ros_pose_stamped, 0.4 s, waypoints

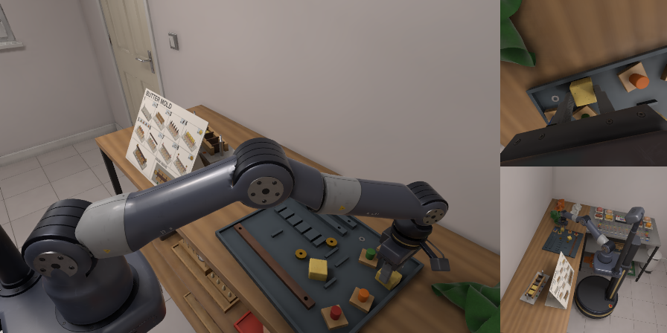R 604 -391 42, 0 0 -100, -99 12 0, 41. Base. Camera 69 -480 649, 55 61 -57, 74 -67 0
pose: {position: {x: 0.6036, y: -0.3909, z: 0.0424}, orientation: {x: -0.664, y: 0.748, z: -0.001, w: 0.000}}
gripper: {position: 0.0407}
base: {forward: 0.0000, left: 0.0000, turn_left: 0.000}

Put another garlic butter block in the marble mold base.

pose: {position: {x: 0.6056, y: -0.3704, z: 0.0829}, orientation: {x: -0.664, y: 0.748, z: -0.001, w: 0.001}}
gripper: {position: 0.0386}
base: {forward: 0.0000, left: 0.0002, turn_left: 0.000}
